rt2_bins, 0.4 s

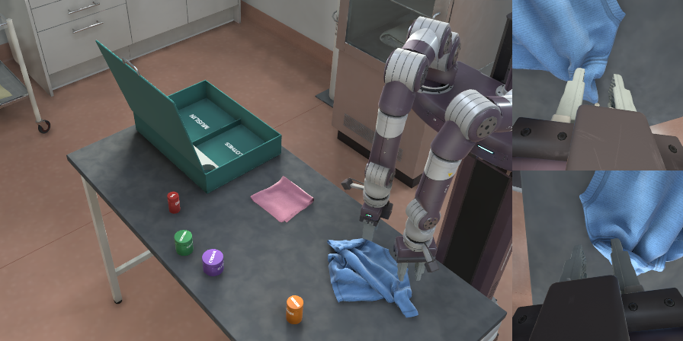R 392 -65 72, -2 0 -100, 91 41 -2, 33. L 429 104 71, -1 2 -100, -79 61 2, 33. Base. Camera 1367 623 1317, -47 -58 -66, -77 63 0

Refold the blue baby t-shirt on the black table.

0 125 133 123 128 125 131 165 128 124 123 126 126 107 166 128 128 128
